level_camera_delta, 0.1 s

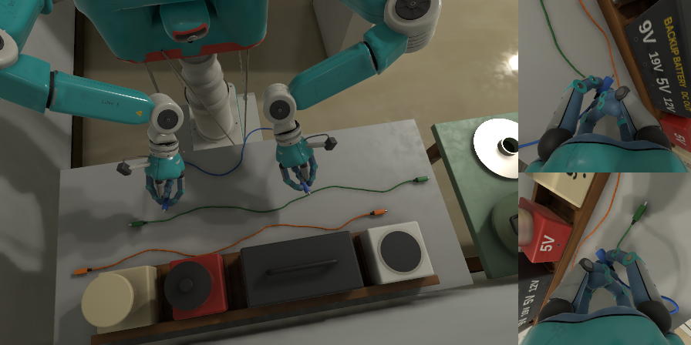R -214 749 195, -10 75 -65, 13 66 74, 0, tips 0 15 100, 11 0 124, 0 -15 77, -10 0 124. L 111 752 236, 32 75 -58, 38 -66 -65, 0, tips 0 -15 99, 12 0 124, 0 15 77, -10 0 123. Base. Camera 840, 0 94 33, 100 -1 0

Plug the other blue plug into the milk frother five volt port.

R526504483499478500500t500509486i488500494m500498502r513500493 L466504476500521500501t500491487i487500493m500502503r513500493
